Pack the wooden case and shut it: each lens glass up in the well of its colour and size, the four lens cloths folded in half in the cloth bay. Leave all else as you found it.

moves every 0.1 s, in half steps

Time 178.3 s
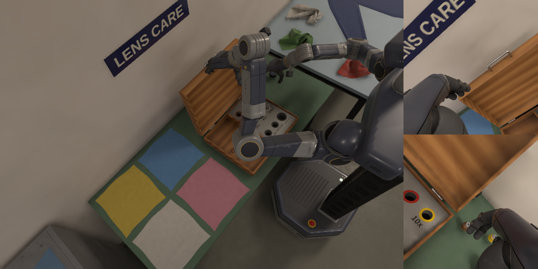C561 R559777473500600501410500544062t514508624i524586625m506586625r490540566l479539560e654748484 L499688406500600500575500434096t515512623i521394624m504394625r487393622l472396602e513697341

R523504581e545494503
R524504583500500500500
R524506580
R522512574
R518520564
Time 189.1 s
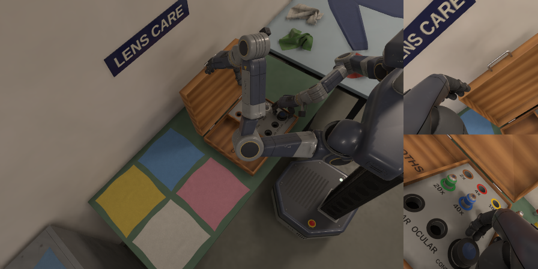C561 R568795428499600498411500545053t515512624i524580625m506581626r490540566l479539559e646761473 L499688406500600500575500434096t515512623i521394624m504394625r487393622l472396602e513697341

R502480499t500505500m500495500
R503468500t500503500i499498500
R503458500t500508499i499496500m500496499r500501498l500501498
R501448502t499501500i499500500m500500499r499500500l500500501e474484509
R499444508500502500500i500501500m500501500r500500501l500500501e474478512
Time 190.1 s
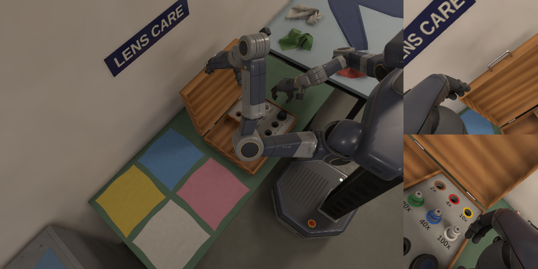C561 R565777441500600498415501552043t515518624i523576625m506576625r490540566l479539560e642755478 L499688406500600500575500434096t515512623i521394624m504394625r487393622l472396602e513697341

R483500587503516500500e527488516
R483500587501516502500e523484514
R480500584501516502500
R474502580502514499500
R464500574503510500500
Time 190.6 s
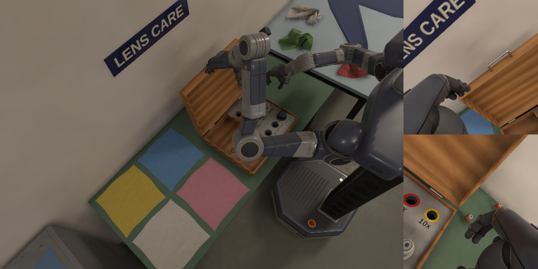C561 R560778463500600499422501563043t515518624i523576625m506576625r490540566l479539560e647752481 L499688406500600500575500434096t515512623i521394624m504394625r487393622l472396602e513697341

R451500566501506502500e478480508
R442502558e467476508
R434502555e457476505
R436506548e455480500
R442514543e459486496
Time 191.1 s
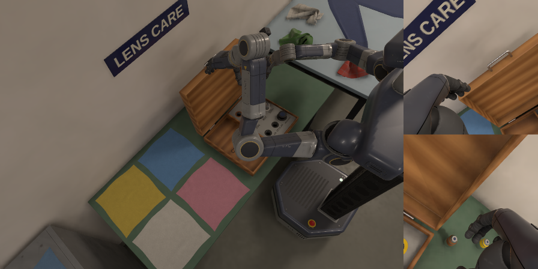C561 R543779482501600500425501566043t515518624i523576625m506576625r490540566l479539560e638746482 L499688406500600500575500434096t515512623i521394624m504394625r487393622l472396602e513697341

R455526534e469494492
R469540522e481506490
R484548512
R495554504
R502552499
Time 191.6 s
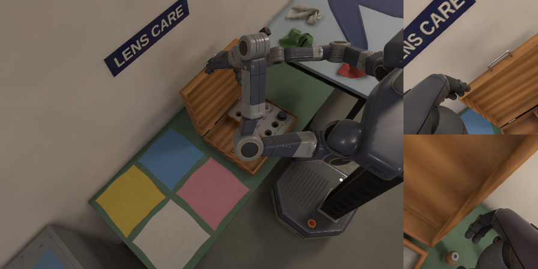C561 R535790488500600500425500566043t515518624i523576625m506576625r490540566l479539560e634748480 L499688406500600500575500434096t515512623i521394624m504394625r487393622l472396602e513697341

R503546497
R502538499
R502532499
R502524499
R502516499e499500498
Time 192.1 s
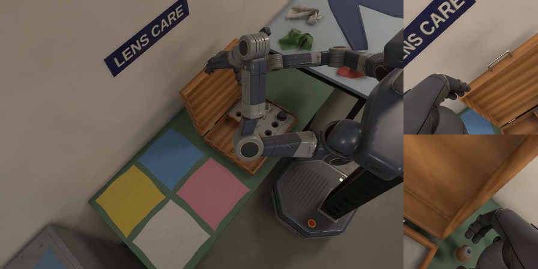C561 R535800488500600500425500566043t515518624i523576625m506576625r490540566l479539560e634753477 L499688406500600500575500434096t515512623i521394624m504394625r487393622l472396602e513697341

R502508499
hold
hold
hold
Rt500505500i500495500m500495500
hold
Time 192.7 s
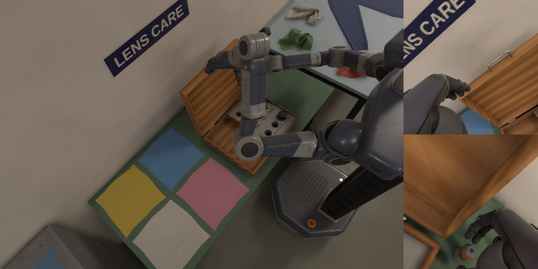C561 R535802488500600500425500566039t515520624i523574625m506574625r490540566l479539560e635752477 L499688406500600500575500434096t515512623i521394624m504394625r487393622l472396602e513697341

Rt500505500i500495500m500495500
Rt500504500i500495500m500495500
Rt500504500i500495500m500495500
Rt500504500i500495500m500495500
Rt500505500i500495500m500495500
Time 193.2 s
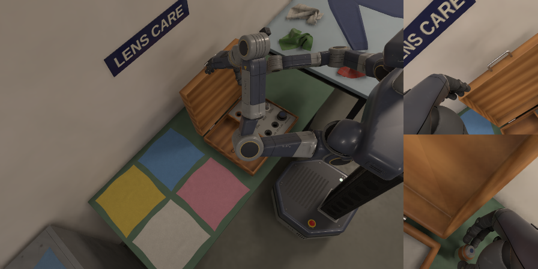C561 R535802488500600500425500566025t515526625i523566625m506566625r490540566l479539560e635752477 L499688406500600500575500434096t515512623i521394624m504394625r487393622l472396602e513697341

Rt500505500i500495500m500495500
Rt500505500i500495500m500495500
Rt500500499i500494500m500495500
Rt500503499i500498499m500499499
Rt501508498i500497499m500498498r500500498l500500499
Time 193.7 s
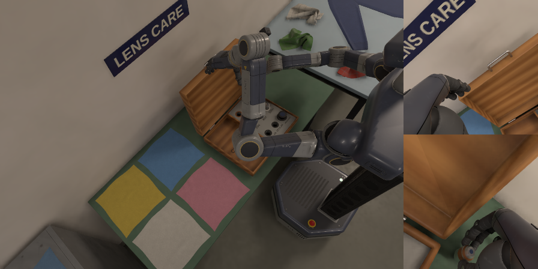C561 R535802488500600500425500566019t515527625i524561626m506562625r490540566l479539560e634752477 L499688406500600500575500434096t515512623i521394624m504394625r487393622l472396602e513697341

Rt501514497i499497498m500497498r500500497l500500497
Rt501514496i499495498m500495498l501500497
Ri499494498r500500497
Rt501511497m499494498r500500497l501501497
hold
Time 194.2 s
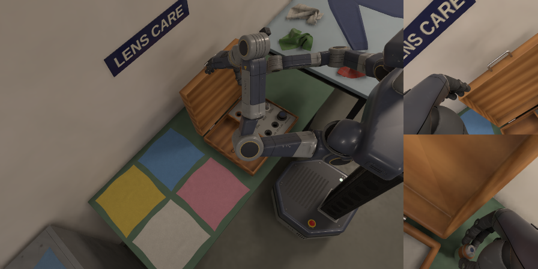C561 R535802488500600500425500566017t515530624i524562625m506562625r490540561l479540555e635752477 L499688406500600500575500434096t515512623i521394624m504394625r487393622l472396602e513697341

Rr500500497l500500498
Rr500500497l500500498
R503494500
R503488500r499501498l500501498
R502478499
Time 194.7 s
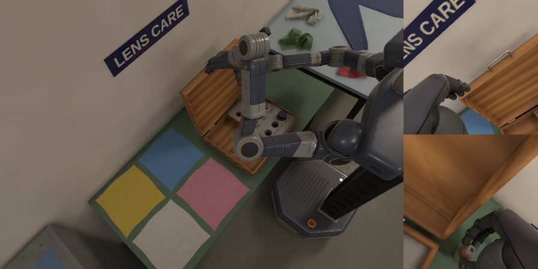C561 R535800488500600500425500566017t515530624i524562625m506562625r490541558l479540553e635752477 L499688406500600500575500434096t515512623i521394624m504394625r487393622l472396602e513697341

R502470499
R502458499r500501499l500501499
R503448500
R505440496
R509436492r500501499e496472517
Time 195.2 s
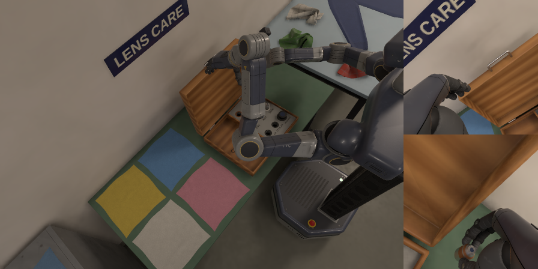C561 R536787487500600500425500566017t515530624i524562625m506562625r490542557l478541551e634748480 L499688406500600500575500434096t515512623i521394624m504394625r487393622l472396602e513697341

R520440483500498500500
R533454471500496500500
R545470461500494500500
R556484451500492500500
R551494445499492498500e530512501
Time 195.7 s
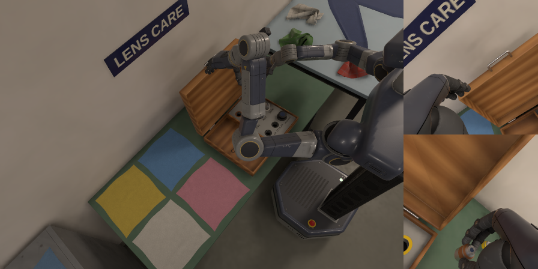C561 R546778477499600500422499562017t515530624i524562625m506562625r490542556l478542551e640748482 L499688406500600500575500434096t515512623i521394624m504394625r487393622l472396602e513697341

R535496443499490498500e513504499
R508498442500488497500
R480500440502488499500
R458498439500488500500
R445496442500488500500e437486486
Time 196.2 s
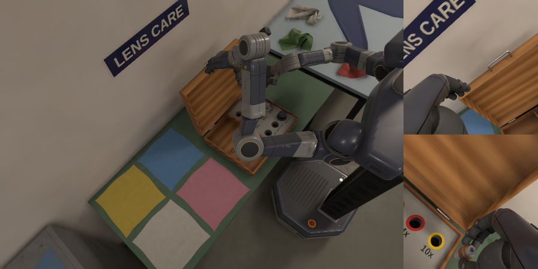C561 R542778461500600500416500554017t515530624i524562625m506562625r490542556l478542551e635748480 L499688406500600500575500434096t515512623i521394624m504394625r487393622l472396602e513697341

R439498442500488500500e432480482
R439498442498488501500e433482478
R439496442498488501500e437484473
R439496442500488500500e437484467
R443498444500488500500e443484468
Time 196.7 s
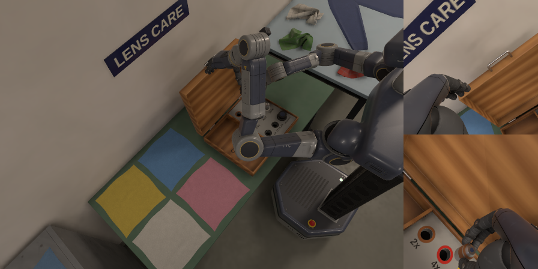C561 R525778446501600500410501543017t515530624i524562625m506562625r490542556l478542551e617743474 L499688406500600500575500434096t515512623i521394624m504394625r487393622l472396602e513697341

R447498448500490503500e448484468
R455502457500492503500
R466512466498492501500
R478520477
R488528486501498502500
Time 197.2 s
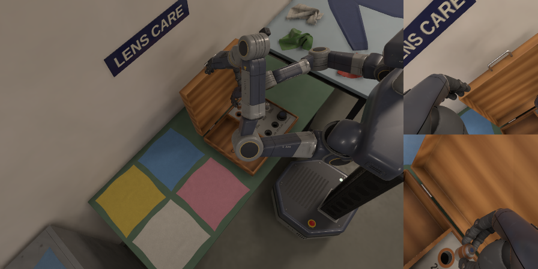C561 R514781436501600500407501537017t515530624i524562625m506562625r490542556l478542551e607741466 L499688406500600500575500434096t515512623i521394624m504394625r487393622l472396602e513697341

R496534493501498502500i498493498r500501499
R502536499
R503530500
R504524502
R503516500
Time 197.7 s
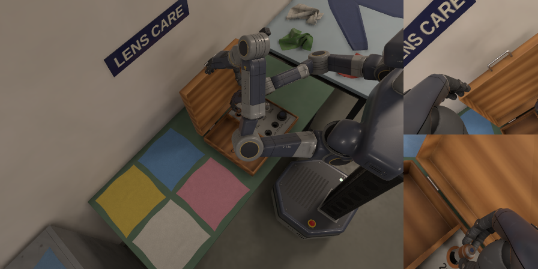C561 R514790436500600500407500537017t515530624i523562625m506561625r490543556l478542551e608745464 L499688406500600500575500434096t515512623i521394624m504394625r487393622l472396602e513697341

R503510500
R504506499
R503502500
hold
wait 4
R506498500
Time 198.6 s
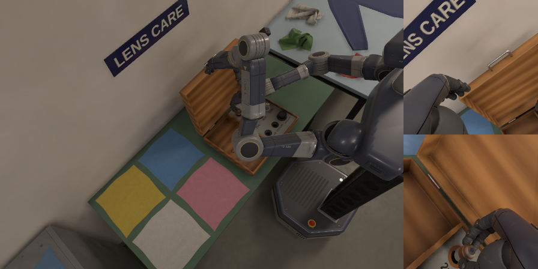C561 R514791436500600500407500537017t515530624i523562625m506561625r490543556l478542551e608746464 L499688406500600500575500434096t515512623i521394624m504394625r487393622l472396602e513697341

hold
R504498502
hold
Rt500511497m501495498
hold
Re498494504
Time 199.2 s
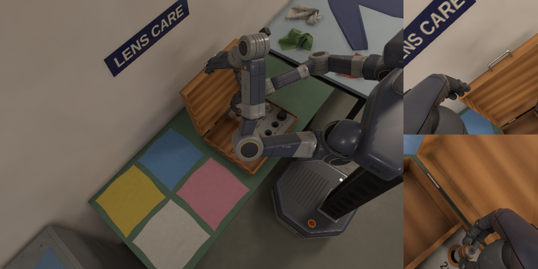C561 R514791436500600500407500537017t515530624i523562625m507562625r490543556l478542551e608746464 L499688406500600500575500434096t515512623i521394624m504394625r487393622l472396602e513697341

R503500500500500503500
R503502500501500504500
R504504499
R503506497500500503500
R502506499
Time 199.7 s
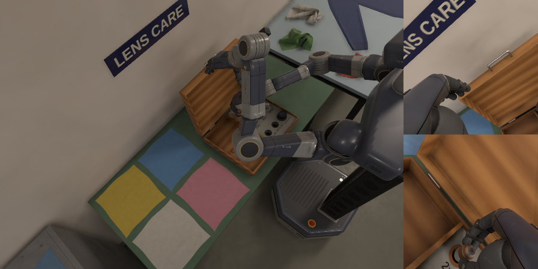C561 R514793436498600500407498537017t515530624i523562625m507562625r490543556l478542551e609747464 L499688406500600500575500434096t515512623i521394624m504394625r487393622l472396602e513697341

R503506500
R503506500
R503506500
R503506500
R503506500
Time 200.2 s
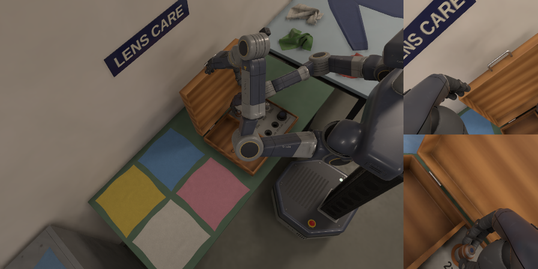C561 R514795436498600500407498537017t515530624i523562625m507562625r490543556l478542551e609748464 L499688406500600500575500434096t515512623i521394624m504394625r487393622l472396602e513697341

R503506500
R504506499
R504504499
hold
R501500502
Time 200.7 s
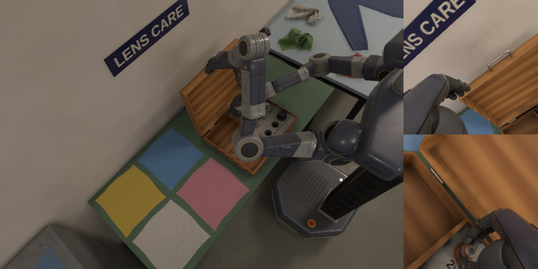C561 R514796436498600500407498537017t515530624i523562625m507562625r490543556l478542551e610749464 L499688406500600500575500434096t515512623i521394624m504394625r487393622l472396602e513697341

hold
hold
hold
Rt500506499i500496499m500497499
Rt501500500i500499500m500499500
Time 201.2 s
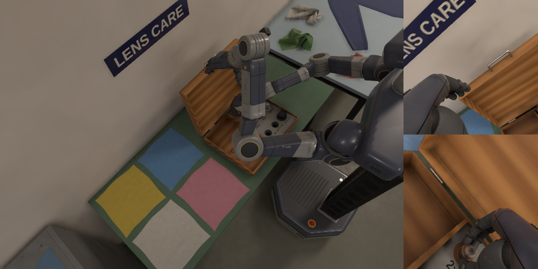C561 R514797436498600500407498537018t515529624i524562625m507562625r490543556l478542551e610749464 L499688406500600500575500434096t515512623i521394624m504394625r487393622l472396602e513697341

Rt500499500i500502500m500502500
Rt500498500i499503500m500503500
Rt500497500i499504500m500504500
Rt500492500i500508500m500509500r500499502l500499502
Ri501508500r500497503l500499504
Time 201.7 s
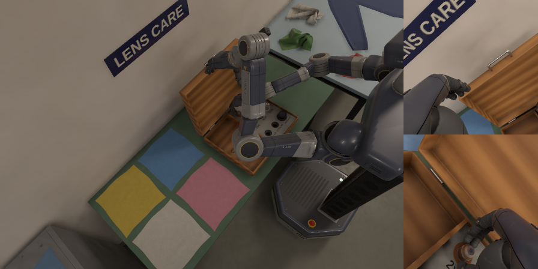C561 R514797436498600500407498537031t515523625i523569626m507569625r490542557l478541552e610749464 L499688406500600500575500434096t515512623i521394624m504394625r487393622l472396602e513697341

Rt500496500r500498506l500499503
Rr500499504l501499505
Rm499501500
Rr500500502l501499504
Rr500500502l500500502
Rr500500502
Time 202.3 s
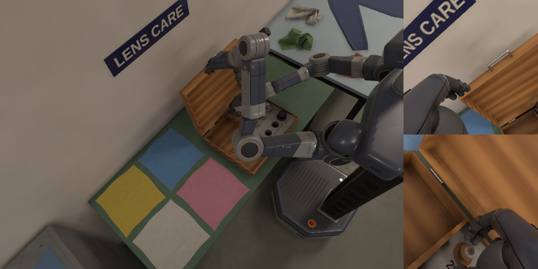C561 R514797436498600500407498537037t515521625i524573626m506573625r490540563l479539559e610749464 L499688406500600500575500434096t515512623i521394624m504394625r487393622l472396602e513697341

Rr500500502l500500501
Rr500500502
R503496500t500497500i500503500m500503500r500500502
R503488500
R503478500
R503468500
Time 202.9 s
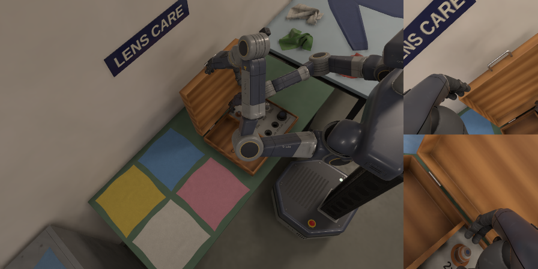C561 R514794436498600500407498537043t515518624i524576626m506576625r490540566l479539560e610748464 L499688406500600500575500434096t515512623i521394624m504394625r487393622l472396602e513697341

R504458499
R503448500e489474509
R508444506e495472515
R519446516
R532458531500502500500
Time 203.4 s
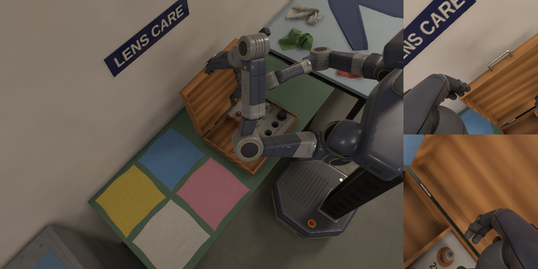C561 R516780438497600501407497537043t515518624i524576626m506576625r490540566l479539560e609743468 L499688406500600500575500434096t515512623i521394624m504394625r487393622l472396602e513697341

R546474547500504500500
R557488556500504497500
R562496563500504497500e560508538
R564498564499504498500e566508536
R564500564499504498500e569512530
